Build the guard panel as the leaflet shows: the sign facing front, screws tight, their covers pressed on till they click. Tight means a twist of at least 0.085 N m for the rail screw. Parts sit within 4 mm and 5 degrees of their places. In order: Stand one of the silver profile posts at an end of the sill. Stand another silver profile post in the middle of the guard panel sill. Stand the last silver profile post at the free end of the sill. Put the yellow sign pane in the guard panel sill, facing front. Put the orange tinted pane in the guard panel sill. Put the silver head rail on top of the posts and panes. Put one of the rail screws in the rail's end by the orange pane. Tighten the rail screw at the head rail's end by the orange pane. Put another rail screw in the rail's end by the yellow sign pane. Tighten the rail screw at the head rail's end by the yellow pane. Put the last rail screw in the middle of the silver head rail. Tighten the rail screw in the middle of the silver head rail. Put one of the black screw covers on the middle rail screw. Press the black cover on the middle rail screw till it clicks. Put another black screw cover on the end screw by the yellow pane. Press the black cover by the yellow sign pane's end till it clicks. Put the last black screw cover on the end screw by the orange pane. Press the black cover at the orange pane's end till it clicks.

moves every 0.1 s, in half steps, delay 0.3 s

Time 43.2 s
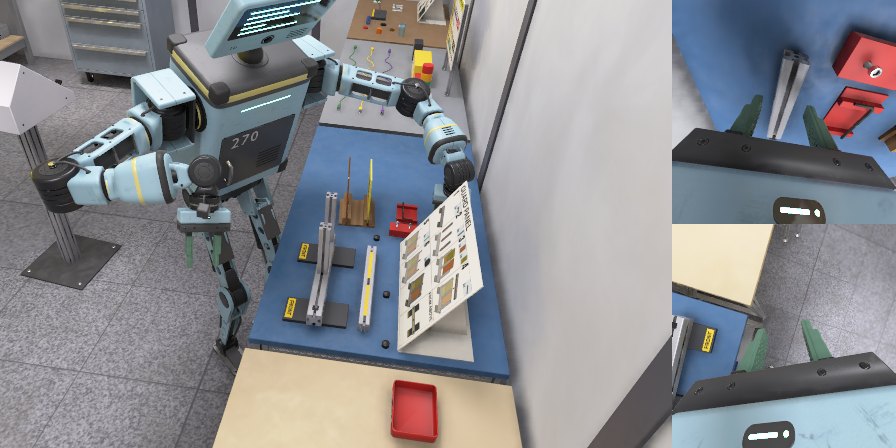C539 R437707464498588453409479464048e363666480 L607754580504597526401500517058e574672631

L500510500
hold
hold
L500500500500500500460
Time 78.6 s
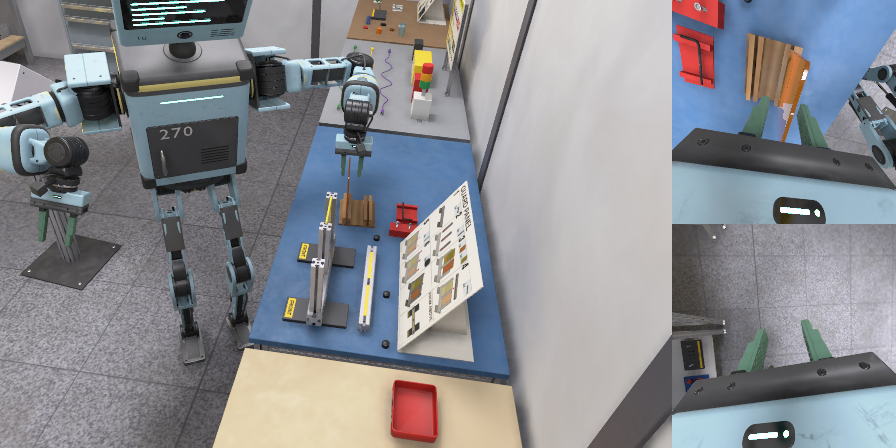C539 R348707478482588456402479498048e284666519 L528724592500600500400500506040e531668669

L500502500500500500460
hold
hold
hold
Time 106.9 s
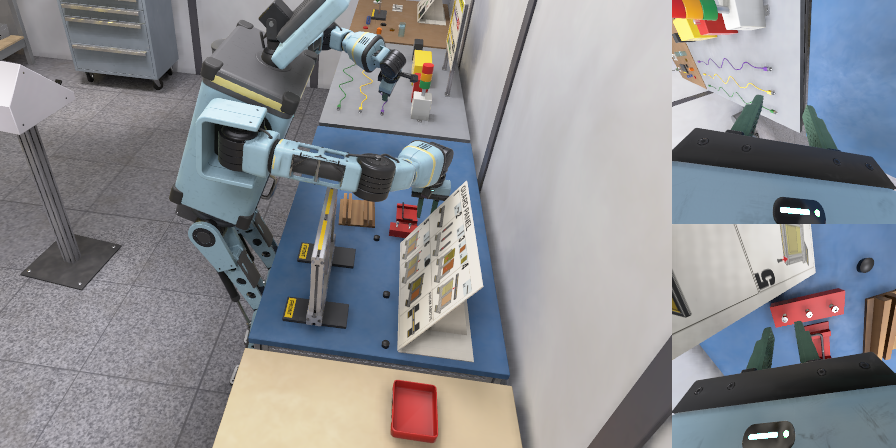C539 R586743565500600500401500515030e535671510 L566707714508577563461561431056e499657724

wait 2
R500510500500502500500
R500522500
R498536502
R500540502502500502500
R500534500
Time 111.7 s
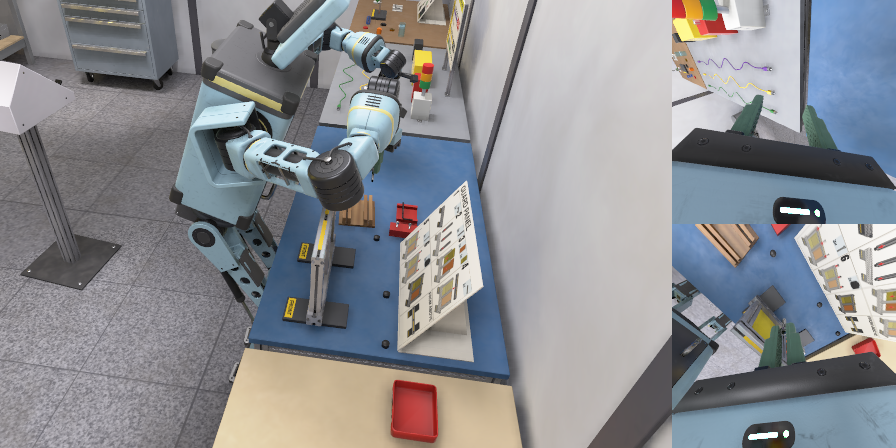C539 R537682534500600500586499449009e511643464 L566707714508577563461561431056e499657724

B500496495
B500490486
B500484476
B499478466
B499472459
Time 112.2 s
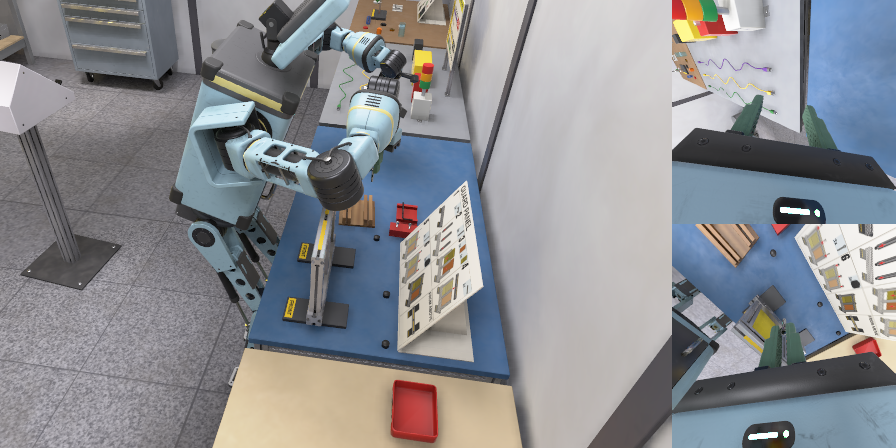C539 R537682533500600500585500448009e510643463 L567707713508577563460561431056e500657723

B499468454
B499466451
B498467450
R500500500 B498468451
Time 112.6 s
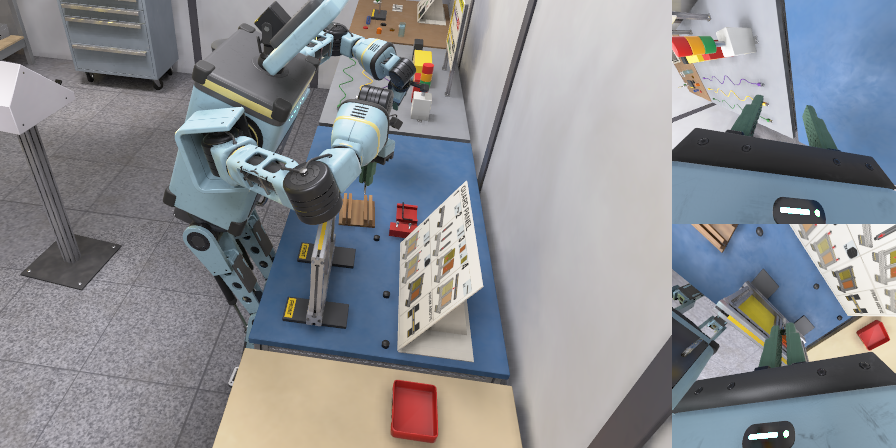C539 R530682516500600500580500440009e497643449 L577707693514577562454561435056e511657709

B499470454
B499473460
B500478467
B500484476
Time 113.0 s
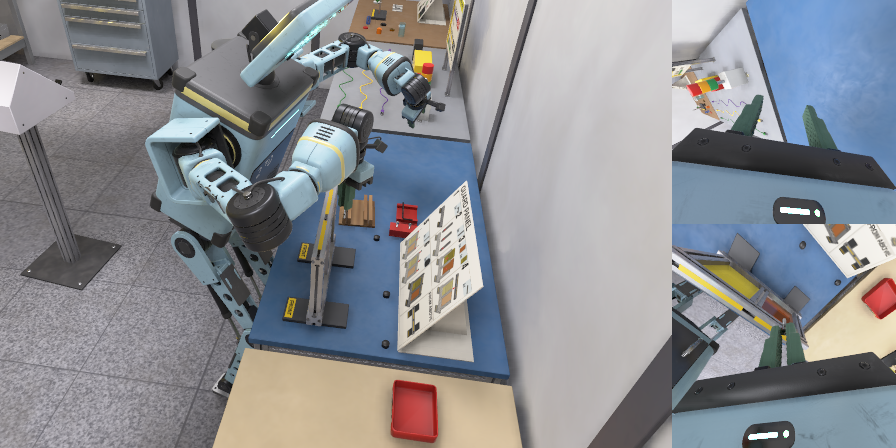C539 R516682490500600500570500429009e473643429 L588707658523577560445561443056e526657684

B500491487
hold
hold
hold
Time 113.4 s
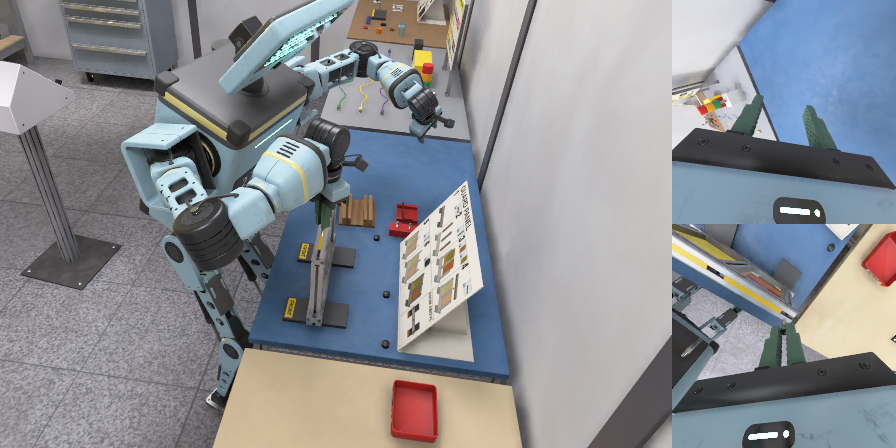C539 R504682474500600500562500422009e456643418 L593706633529577557439561449056e534657666

hold
hold
hold
hold
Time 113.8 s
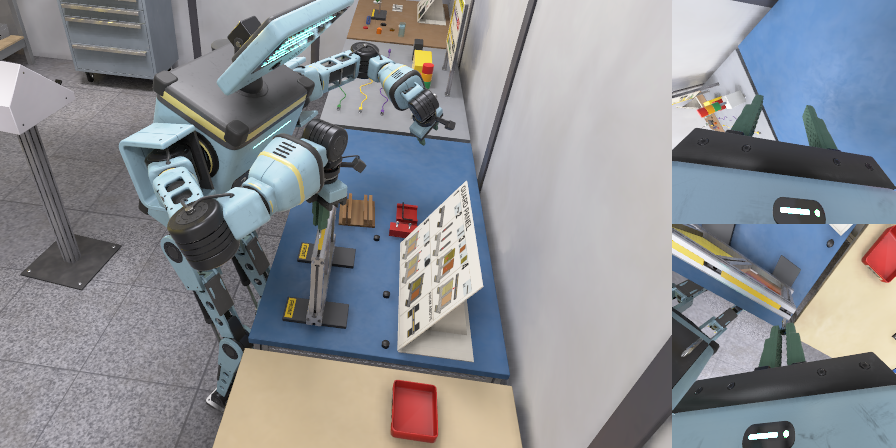C539 R504682474500600500562500421009e455643417 L594707632529577557439561449056e535657665

hold
R500508500
R501518497
R501526497
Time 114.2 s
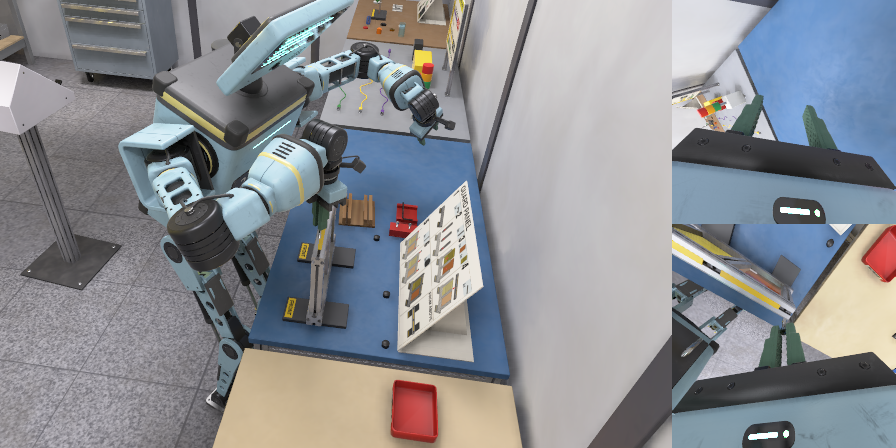C539 R504682473500600500562500421009e454643417 L594707632530577557439561449056e535657665

R501528497
R501522497
R500514500
R500508500500498500500
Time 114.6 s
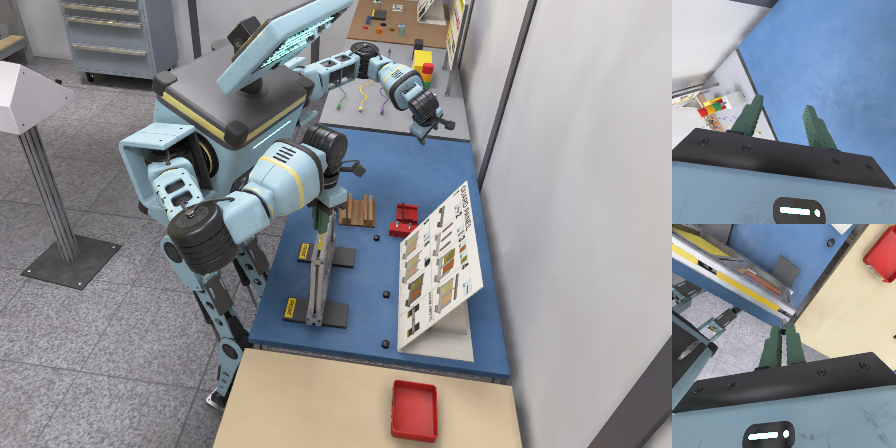C539 R504685473500600500562500421009e454645417 L594707632530577557439561449056e535657665

R500506500
hold
hold
hold
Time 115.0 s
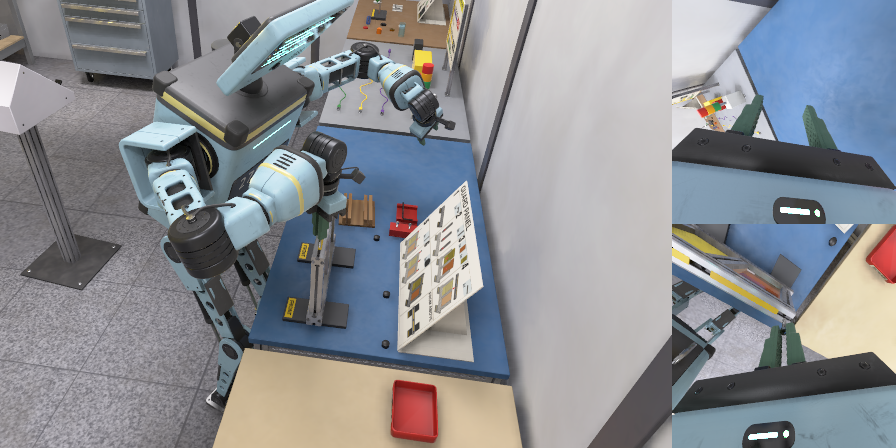C539 R504689473500600500562500422009e454647416 L594707632530577557439561449056e535657665

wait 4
R500502500
R499504498
R499506498
R499508498
R497508499
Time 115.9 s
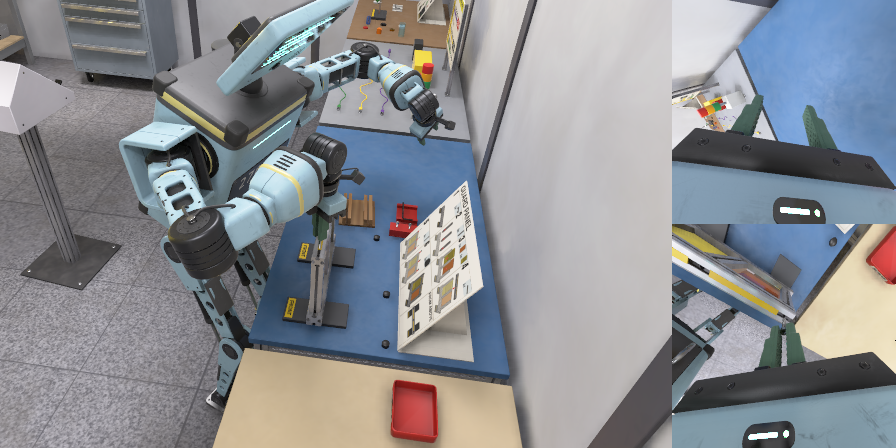C539 R504689473500600500562500422009e454647416 L594707632530577557439561449056e535657665

R497510499
R500510500
R500510500
R500512500
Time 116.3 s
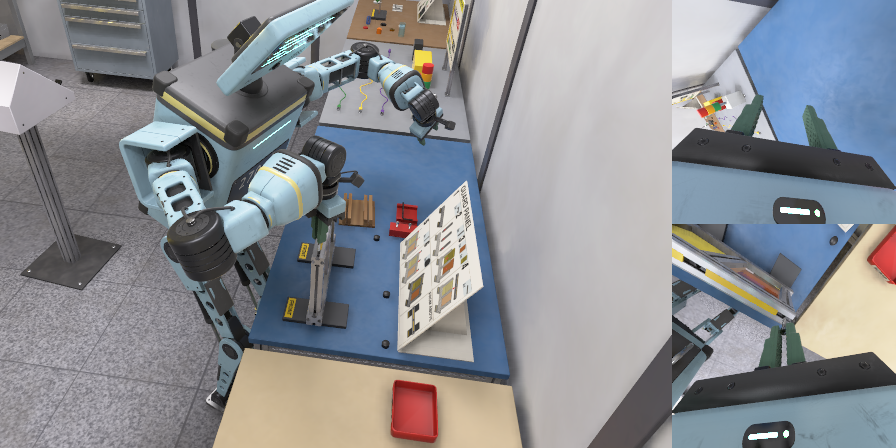C539 R503691473500600500562500422009e454648416 L594707632530577557439561449056e535657665

R502512499
R502510499
R500510500
R500512500
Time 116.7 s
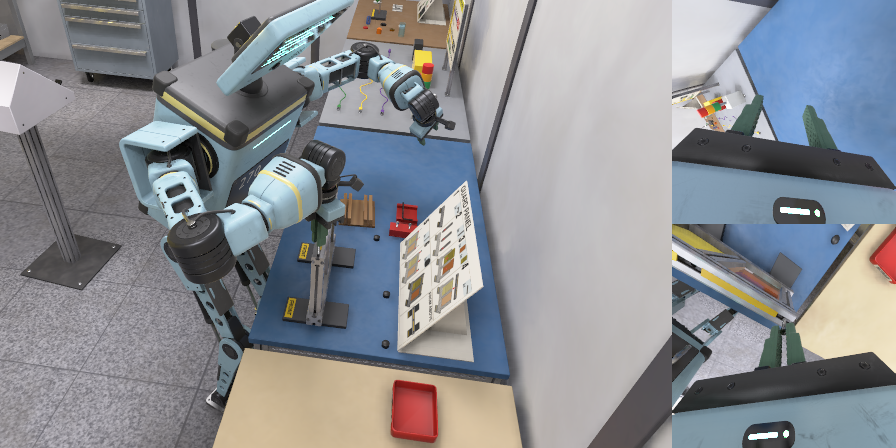C539 R503694473500600500562500422009e454649416 L594707632530577557439561449056e535657665

R500512500
R500510500
R500510500
R500512500
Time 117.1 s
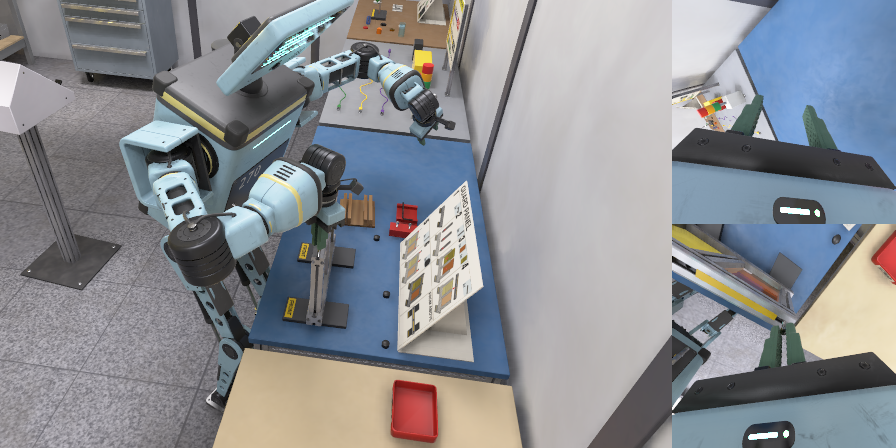C539 R504696472500600500562500422009e454651416 L594707632530577557439561449056e535657665

R500512500
R500510500
R500510500
R500510500
